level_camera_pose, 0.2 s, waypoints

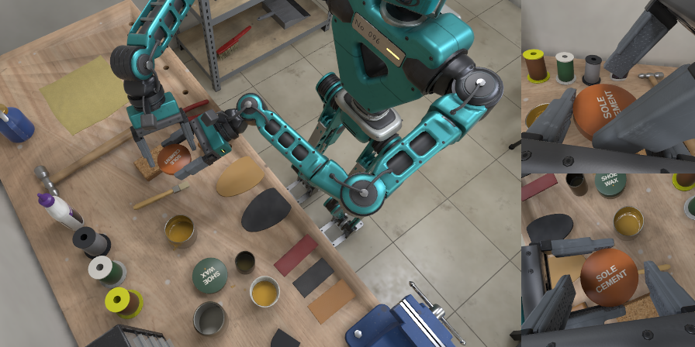R -190 714 401, 19 91 -38, -90 0 -44, 85. L -187 743 397, -84 34 -41, -44 0 90, 76. Camera 925, 1 90 44, 100 -1 0
R452679350519591462410500456085 L453686349416534459456500590076

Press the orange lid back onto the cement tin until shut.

R447669360519591463411500455085 L453696339416534459456500590066
